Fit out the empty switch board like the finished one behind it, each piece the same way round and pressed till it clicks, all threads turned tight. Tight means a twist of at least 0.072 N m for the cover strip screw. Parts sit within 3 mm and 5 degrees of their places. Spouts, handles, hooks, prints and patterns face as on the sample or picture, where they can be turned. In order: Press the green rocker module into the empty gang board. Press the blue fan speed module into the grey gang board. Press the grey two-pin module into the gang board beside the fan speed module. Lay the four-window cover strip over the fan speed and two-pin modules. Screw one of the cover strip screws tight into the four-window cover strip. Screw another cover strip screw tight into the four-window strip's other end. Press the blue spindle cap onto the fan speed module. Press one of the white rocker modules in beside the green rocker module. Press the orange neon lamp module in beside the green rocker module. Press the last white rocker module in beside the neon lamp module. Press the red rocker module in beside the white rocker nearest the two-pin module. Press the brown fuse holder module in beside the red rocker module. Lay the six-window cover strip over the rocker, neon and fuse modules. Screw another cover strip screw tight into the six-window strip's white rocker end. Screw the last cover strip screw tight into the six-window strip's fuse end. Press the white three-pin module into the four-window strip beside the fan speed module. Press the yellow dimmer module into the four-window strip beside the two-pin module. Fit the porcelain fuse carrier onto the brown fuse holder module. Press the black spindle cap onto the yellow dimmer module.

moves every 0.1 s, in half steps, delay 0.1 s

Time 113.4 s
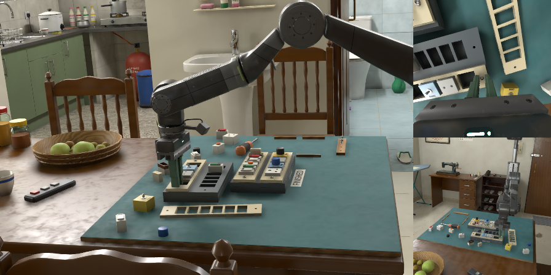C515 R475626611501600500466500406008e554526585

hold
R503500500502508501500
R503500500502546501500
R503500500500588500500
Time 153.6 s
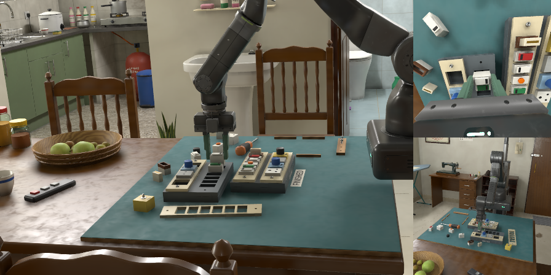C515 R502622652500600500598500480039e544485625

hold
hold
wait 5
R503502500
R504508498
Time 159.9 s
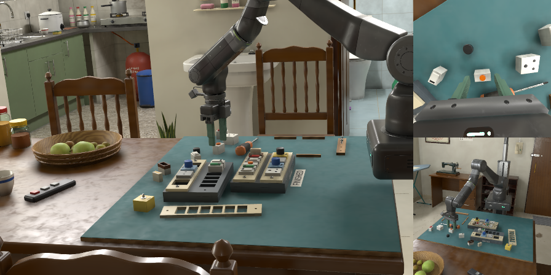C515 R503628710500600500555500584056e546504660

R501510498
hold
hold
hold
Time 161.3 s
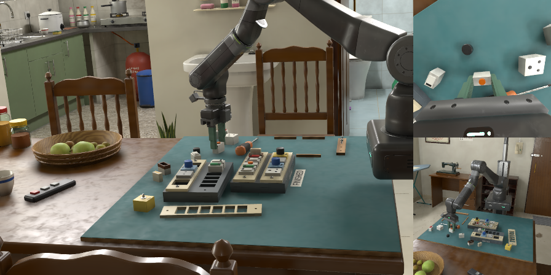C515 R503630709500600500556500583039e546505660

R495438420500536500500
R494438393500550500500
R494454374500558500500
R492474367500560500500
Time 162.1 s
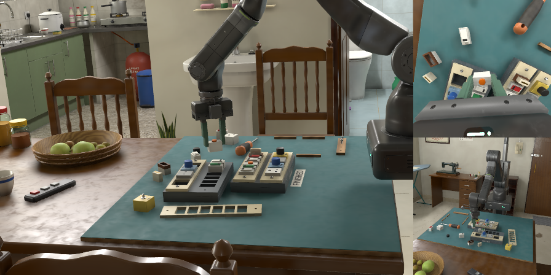C515 R501616662501600501598499521039e547484632

R494500390499552502500
R496500412500542500500
R497508439498530499500
R499524467499516502500
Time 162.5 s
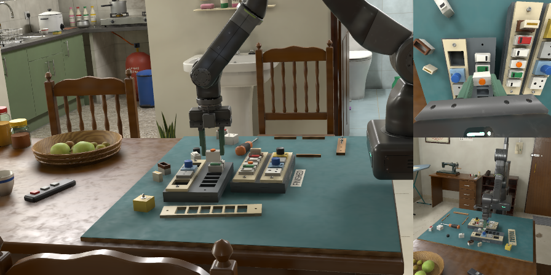C515 R499616640500600501599500485039e546481618

R500532487499506502500
R502526494500502500500
R501514498
hold
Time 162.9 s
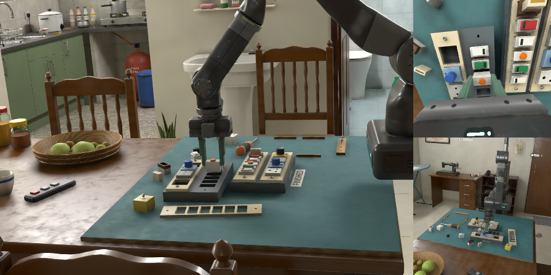C515 R499622637500600500598500480039e543484615

R502500501
hold
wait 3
R503498503
hold
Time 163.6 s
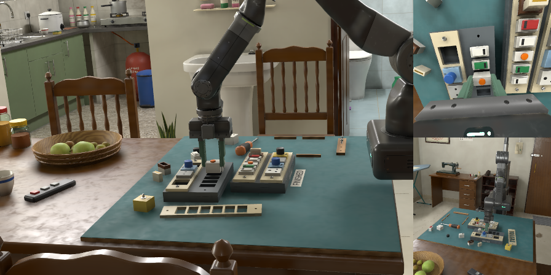C515 R499623637500600500598500480039e542485615

hold
hold
R501504498
R501508498
R501510498
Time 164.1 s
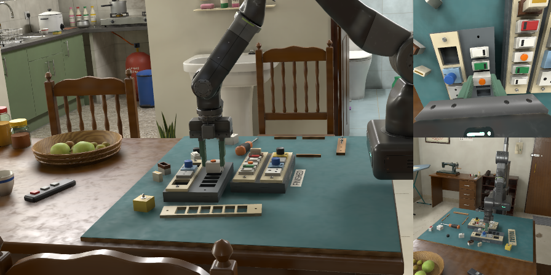C515 R499623637500600500598500480039e542485615

R502510501
R502512501
R503514500
R503520500
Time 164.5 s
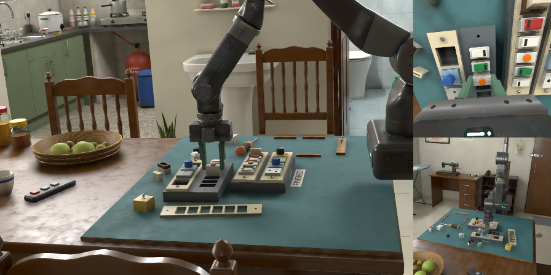C515 R499625637500600500598500480039e541487616

R503526500
R503526500
R503530500
R503530500
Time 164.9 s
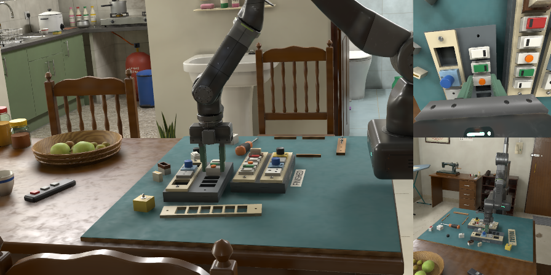C515 R499626637500600501598500480039e540488616

hold
R503516500
R503510500
R503506500
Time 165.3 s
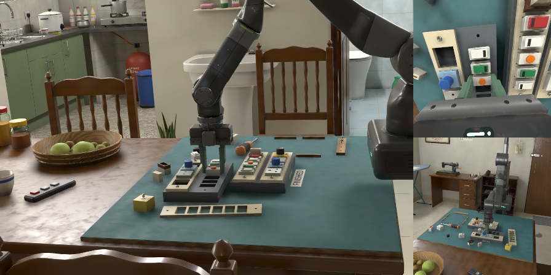C515 R499628637500600500598500480039e539488616

R503502500
hold
R503500500
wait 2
R503500500500500500517
hold
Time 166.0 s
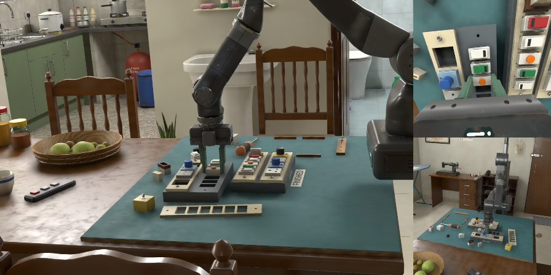C515 R499628637500600500598500480039e540488616

hold
hold
hold
hold
R500496500
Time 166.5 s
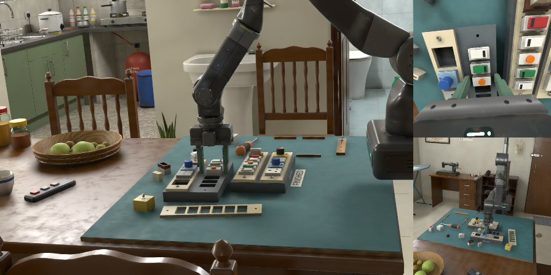C515 R499628637500600500598500480056e540488616

R500490500
R500478503500502500500
R501462508500506500500
R494458529500518500500
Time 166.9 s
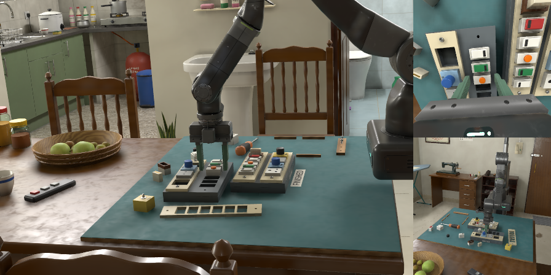C515 R499625638500600500598500479056e541487616

R486470556500536500500
R478484584500552500500
R474494604500564500500
R471498614500570500500
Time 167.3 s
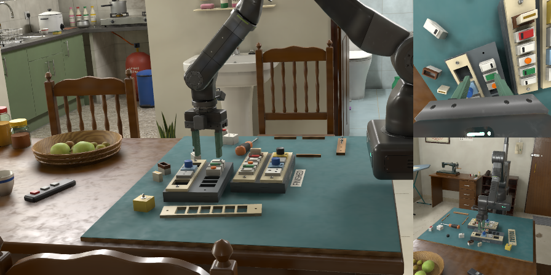C515 R495619652500600500587500451056e543485622

R471500617500572500500
R474500611500568500500
R477498598502560501500
R481504578502548501500
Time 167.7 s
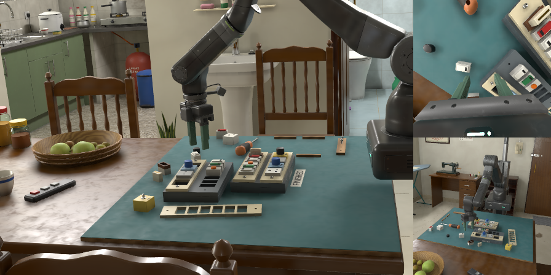C515 R489619676501600499551499414056e541493637

R487514552502534501500
R494520529500520500500
R495516512502508501500
R500512503
